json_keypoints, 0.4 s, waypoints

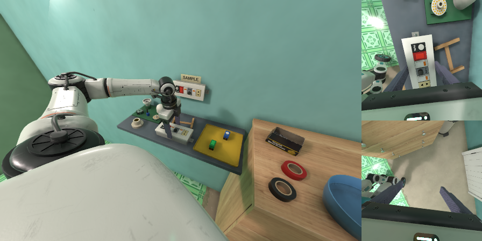R 307 -523 1064, 0 0 -100, 0 -100 0, 128. L 383 480 902, 13 6 -99, 87 47 15, 87. Base. Head 53 38. Camera 122 69 1343, 47 63 -62, 80 -60 0
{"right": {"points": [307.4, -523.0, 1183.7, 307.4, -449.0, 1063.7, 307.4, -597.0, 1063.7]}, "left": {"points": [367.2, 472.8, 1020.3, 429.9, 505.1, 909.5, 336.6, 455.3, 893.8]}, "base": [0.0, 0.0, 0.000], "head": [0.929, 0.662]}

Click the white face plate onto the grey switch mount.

{"right": {"points": [307.3, -523.0, 1183.8, 307.3, -449.0, 1063.8, 307.3, -597.0, 1063.8]}, "left": {"points": [368.8, 473.7, 1010.7, 426.1, 503.4, 898.4, 341.0, 458.2, 885.2]}, "base": [-0.1, 0.0, 0.000], "head": [0.927, 0.663]}
